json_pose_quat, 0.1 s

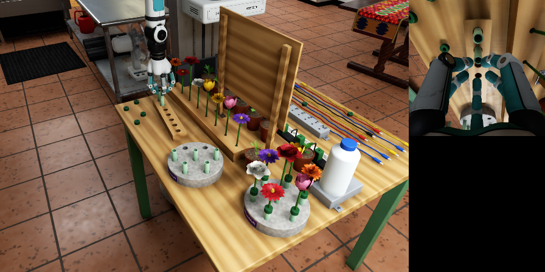R 165 -322 915, 1 0 -100, 88 48 0, 31, tips 0 -23 146, 23 -7 146, 14 19 146, -14 19 146, -22 -7 146. Base. Camera 1276 -750 1578, -68 40 -61, 50 87 1
{"arm": {"position": [0.165, -0.322, 0.915], "rotation": [0.002, 0.512, 0.859, 0.001], "gripper": 0.031, "thumb": [0.000, -0.023, 0.146], "index": [0.023, -0.007, 0.146], "middle": [0.014, 0.019, 0.146], "ring": [-0.014, 0.019, 0.146], "little": [-0.022, -0.007, 0.146]}, "base": [0.000, 0.000, 0.000]}

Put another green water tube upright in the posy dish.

{"arm": {"position": [0.155, -0.319, 0.907], "rotation": [0.001, 0.508, 0.862, -0.002], "thumb": [0.000, -0.024, 0.146], "ring": [-0.013, 0.018, 0.146], "little": [-0.022, -0.008, 0.146]}}
